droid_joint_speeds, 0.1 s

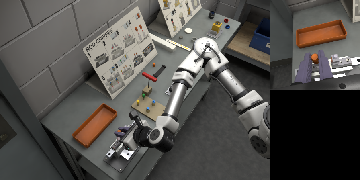R joints 9 105 -94 133 -132 91 108, 593 357 1040, 73 27 -62, 34 -94 -1, 15. Torso joints 688. Base. Camera 199 556 1854, 51 -35 -78, -56 -83 0

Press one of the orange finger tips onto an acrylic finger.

[-0.01, -0.03, -0.06, -0.01, -0.06, -0.01, 0.02, 1.00, 0.000, 0.000, 0.000, 0.00]
